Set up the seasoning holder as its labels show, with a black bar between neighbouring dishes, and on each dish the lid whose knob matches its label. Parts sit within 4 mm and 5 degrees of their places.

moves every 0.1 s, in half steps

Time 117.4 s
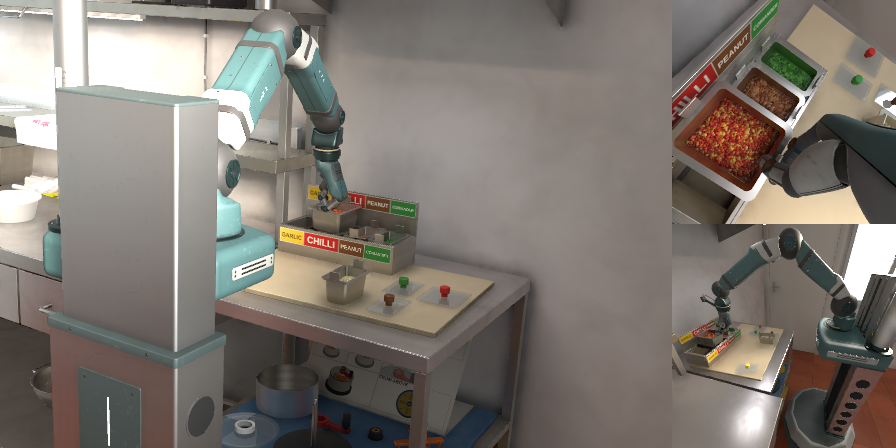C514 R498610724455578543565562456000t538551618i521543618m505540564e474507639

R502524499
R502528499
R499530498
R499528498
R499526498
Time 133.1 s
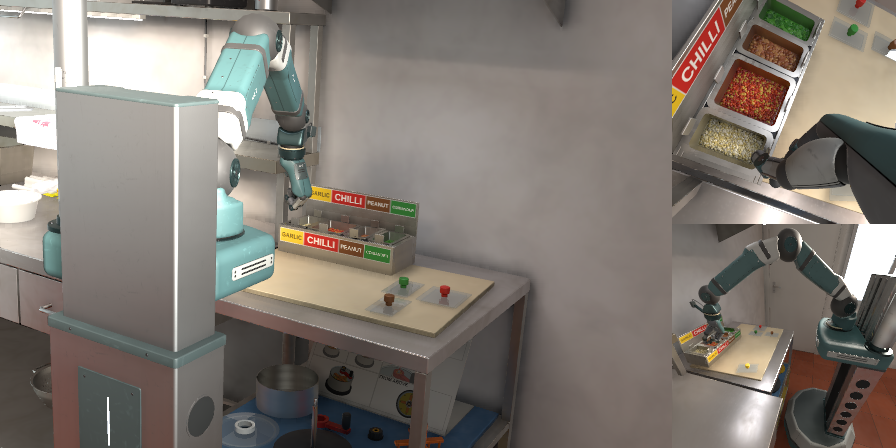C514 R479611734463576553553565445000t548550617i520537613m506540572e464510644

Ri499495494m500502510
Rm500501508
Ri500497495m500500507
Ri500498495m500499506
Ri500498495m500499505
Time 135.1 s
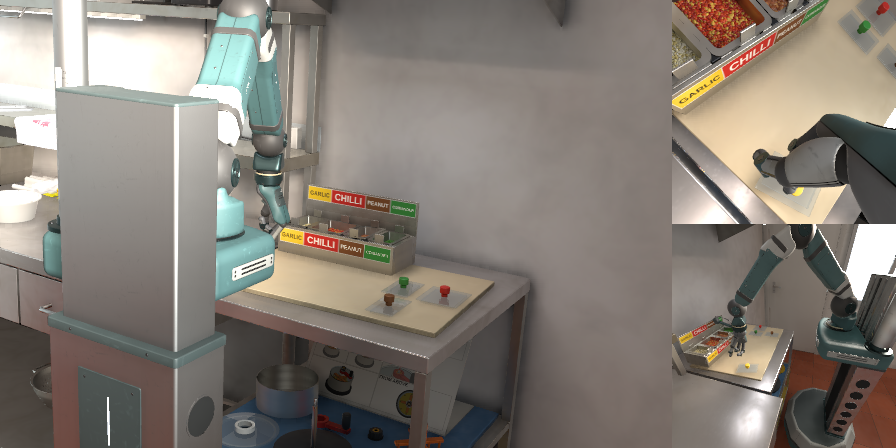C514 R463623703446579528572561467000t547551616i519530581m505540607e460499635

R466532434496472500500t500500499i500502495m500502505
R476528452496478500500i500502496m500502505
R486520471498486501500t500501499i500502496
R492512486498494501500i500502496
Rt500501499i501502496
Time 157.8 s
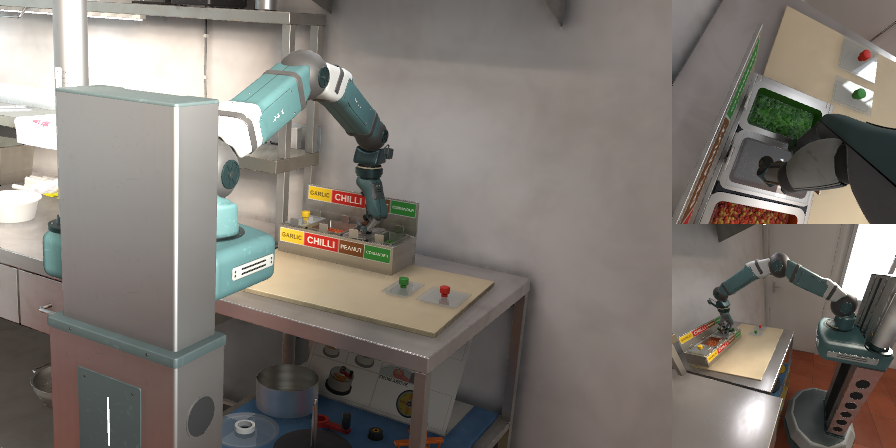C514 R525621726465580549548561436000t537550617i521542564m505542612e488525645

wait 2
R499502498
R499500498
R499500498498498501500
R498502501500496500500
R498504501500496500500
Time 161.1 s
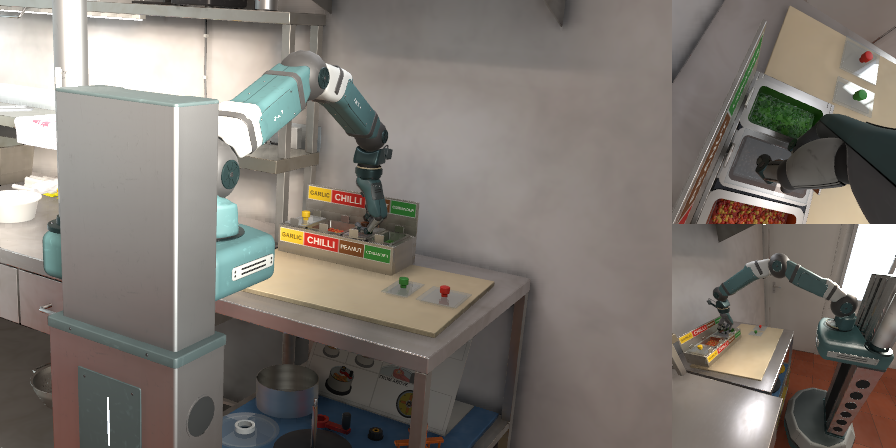C514 R525621726464580548549560437000t540550618i521542564m505543614e488526645

Rt493502500
hold
Rm500500499
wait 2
R499502498
R499500498
hold
R498500501
R498502501
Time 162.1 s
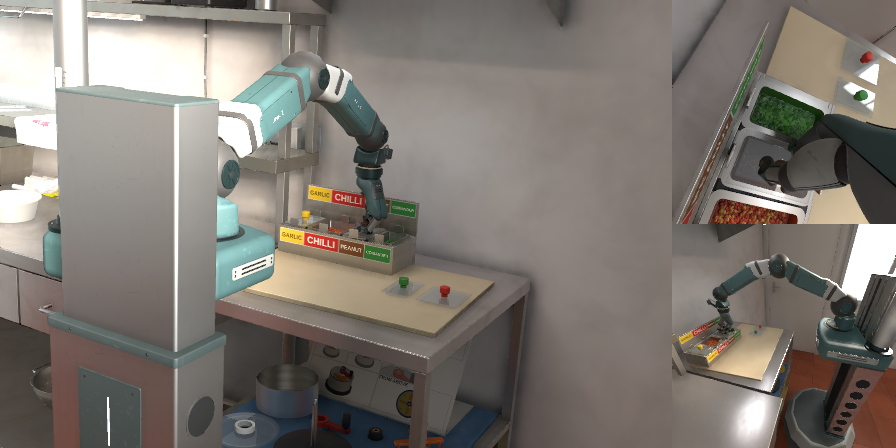C514 R525621726464580548549560437000t537551618i521542564m505543614e488526645

R498504501
hold
hold
R499504498
R499502498
hold
R498502501
R498504501
R498506501
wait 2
R498504501
hold
R498504501500498500500
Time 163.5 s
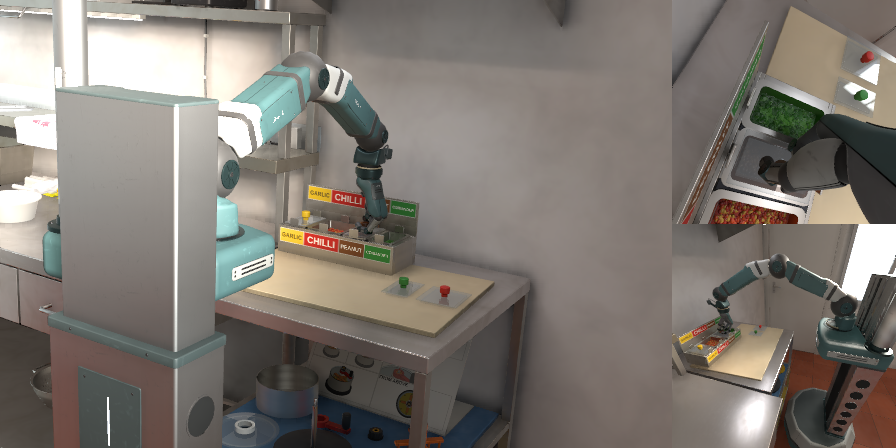C514 R525621726464580548549561437000t537550618i521542564m505543614e488526645

R497504504
hold
R498506501
R498508501
hold
R498506501498500501500
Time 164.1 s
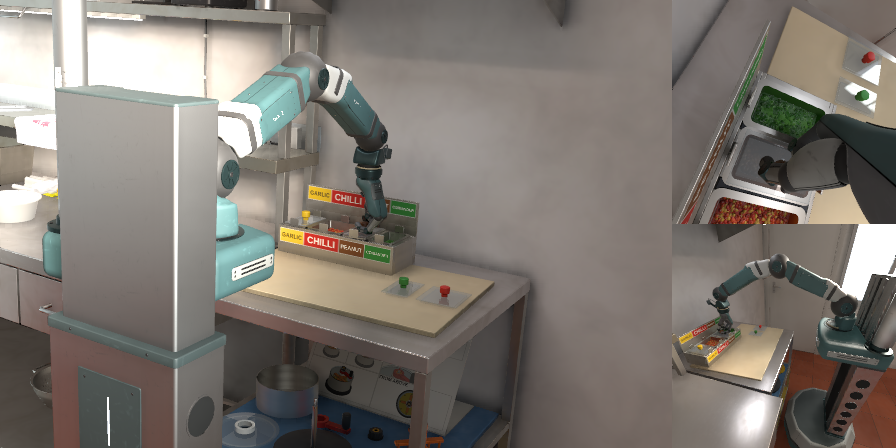C514 R525621726463580548550561438000t536550618i521542564m505543614e488526645

Rm500500501
hold
Rt504491503
hold
hold
Rt503496501m500503502
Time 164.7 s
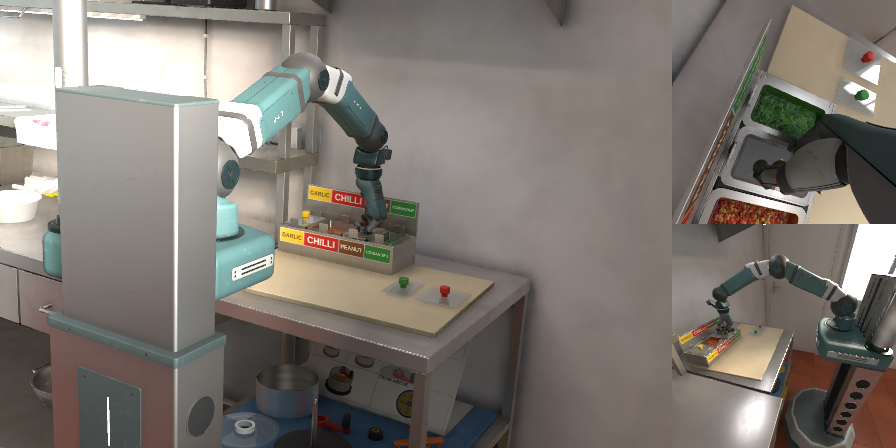C514 R524622726463580548549560437000t540543620i521542564m505541613e488527646

Rt503501499
Rt503503499m500504502
R501504502t503503499m500503501
Rt502502499
Rt502500500
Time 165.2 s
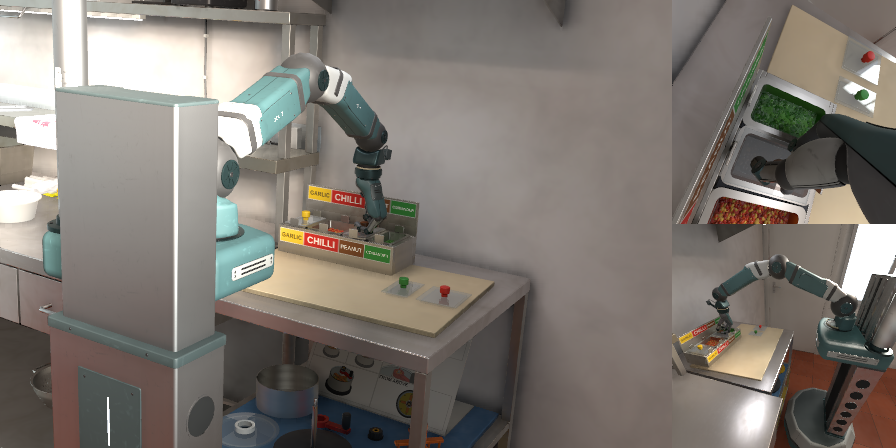C514 R524622727463580548549560437000t544544620i521542564m505541612e488527646

Rt502500499m500504502
Rm500504503
Rt502500500m500505504
Rt501501500
Rt503500499m499506504
R500504500m499507505
R500502500t502500499m498508505
R497498499m498509505
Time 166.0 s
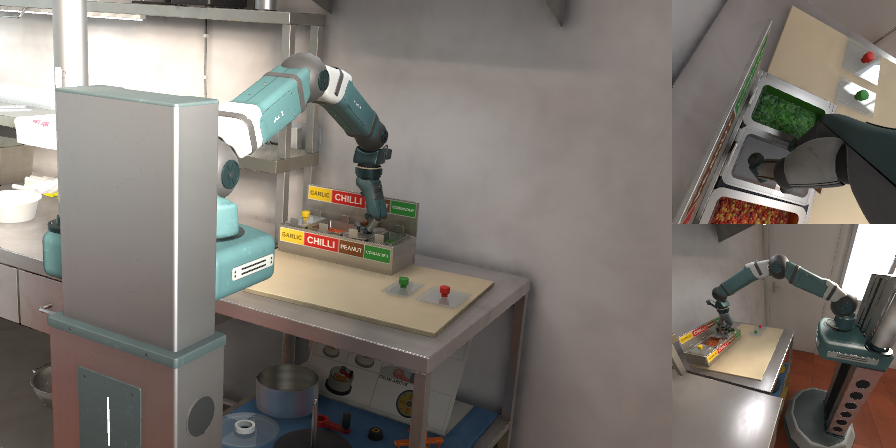C514 R524621727463580548549560437000t549545618i521542564m505543615e488527646

R496492497m499509505
R498484496m500506503
R500478496m501501500
R504476486500498500500t500501500m501495497
R511480474500496500500t499504499m501494496
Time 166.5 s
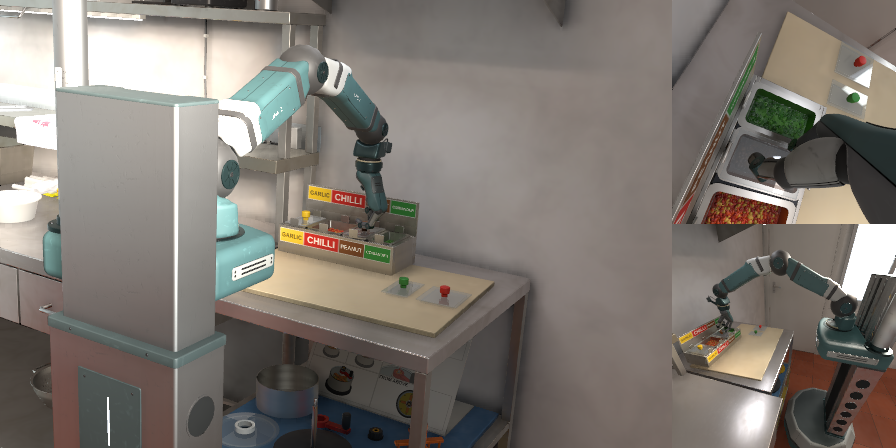C514 R524616724463580547550560438000t549545618i521542564m505547616e487523644

R521486454500494500500t499505498m500495497
R526494435500494500500
R532500418500492500500t499503499
R536506407500492500500t499503499
R538510404498492501500
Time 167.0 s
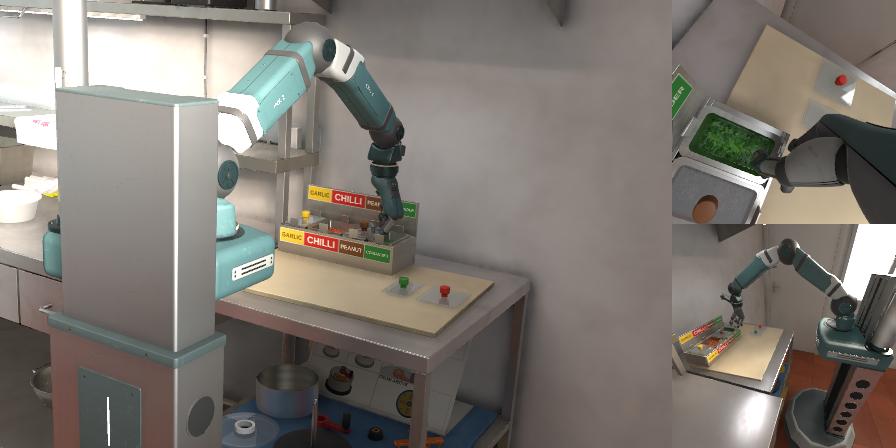C514 R533616704460580545554560441000t547551616i521542564m505543614e490512634

R538514404498492501500
R537520406498492501500t500501499
R537528409500494500500t500501499
R533538415500496500500
R528544427500496500500t500501499
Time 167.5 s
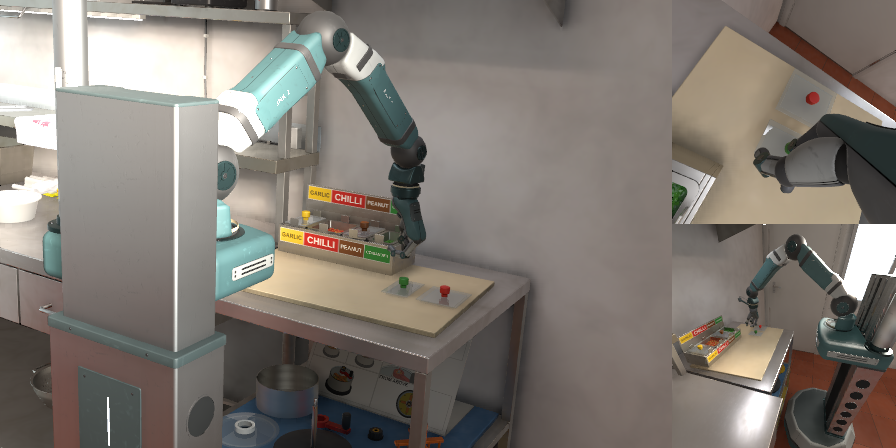C514 R542623680457580542557560444000t547553615i521542564m505543614e497507624

R524542444
R516536459498498501500
R509524475
R505514488
R503506496
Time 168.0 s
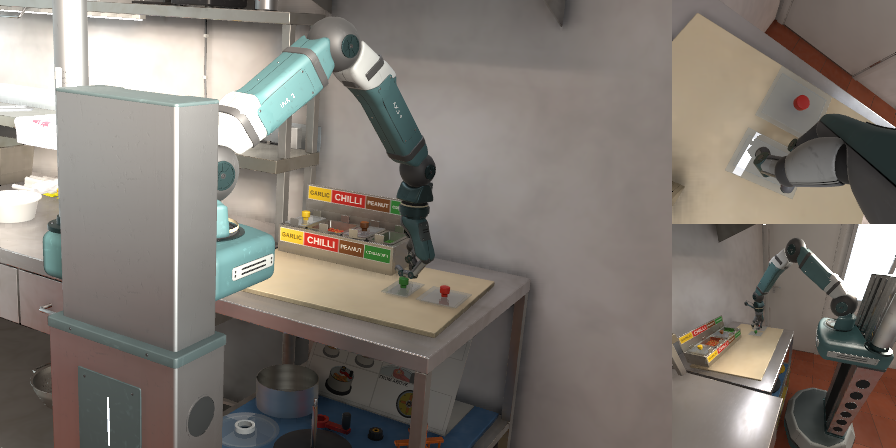C514 R546630672456580541558560445000t547553614i521542564m505543614e501509622

R500502500
hold
hold
R499508498t500497501
R499518498
R502526499
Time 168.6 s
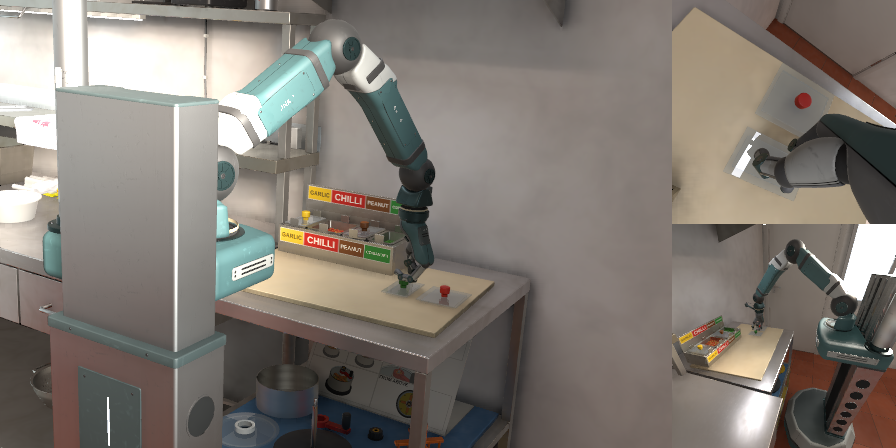C514 R545633672456580541558560445000t547551615i521542564m505543614e502510622

R502528499
R500524500
R500516500502500499500
hold
R499502498t500499500
